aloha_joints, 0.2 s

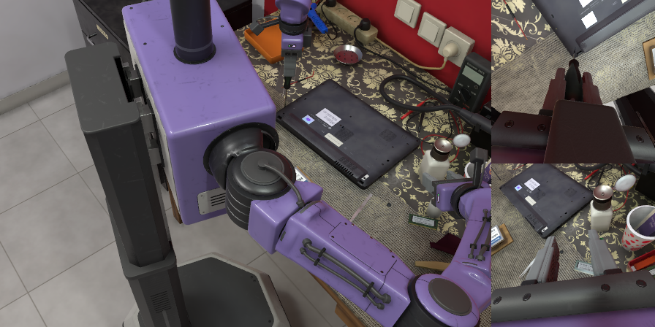R joints 86 66 70 103 -26 -41 111, 512 -168 178, 20 79 -58, 97 -24 0, 42. L joints 147 62 17 137 74 71 -165, 351 266 184, 0 0 -100, -40 -92 0, 23. Torso joints 785. Base. Camera -107 -685 1096, 21 59 -78, 94 -34 -1
[2.574, 1.077, 0.295, 2.390, 1.290, 1.241, -2.882, 0.25, 1.498, 1.158, 1.227, 1.794, -0.458, -0.715, 1.943, 0.45, 0.785, 0.000, 0.000, 0.000]

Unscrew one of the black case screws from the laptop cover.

[2.520, 1.075, 0.294, 2.382, 1.262, 1.199, -2.852, 0.00, 1.498, 1.158, 1.227, 1.794, -0.458, -0.716, 1.944, 0.45, 0.785, 0.000, 0.000, 0.000]
